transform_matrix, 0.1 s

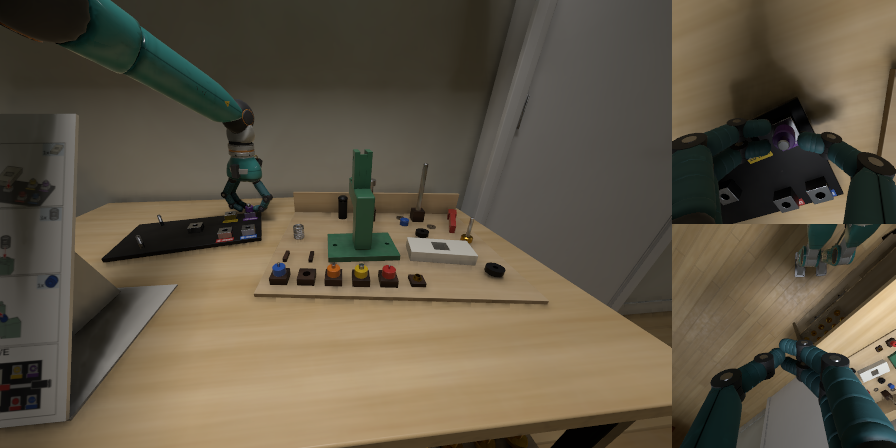R 332 -272 336, 0 1 -100, 0 100 1, 0, tips 0 -7 145, 12 3 146, -12 3 146. L 493 587 26, -3 5 -100, 40 -92 -5, 25, tips 0 22 129, 12 -20 131, -12 -20 131. Base. Head 37 26. Camera 181 55 265, 72 54 -44, 60 -80 0
right matrix: -1.000 -0.003 0.001 0.332 -0.003 1.000 0.006 -0.272 -0.001 0.006 -1.000 0.336; gripper: 0.000; thumb: 0.000 -0.007 0.145; index: 0.012 0.003 0.146; middle: -0.012 0.003 0.146
left matrix: 0.918 0.397 -0.026 0.493 0.397 -0.916 0.047 0.587 -0.005 -0.053 -0.999 0.026; gripper: 0.025; thumb: 0.000 0.022 0.129; index: 0.012 -0.020 0.131; middle: -0.012 -0.020 0.131
base: 0.000 0.000 0.000
head: 0.644 0.454

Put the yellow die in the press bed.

right thumb: 0.000 -0.006 0.145; index: 0.012 0.002 0.146; middle: -0.012 0.002 0.146
left matrix: 0.918 0.397 -0.025 0.493 0.398 -0.916 0.047 0.586 -0.005 -0.053 -0.999 0.035; gripper: 0.027; thumb: 0.000 0.023 0.129; index: 0.012 -0.022 0.130; middle: -0.012 -0.022 0.131
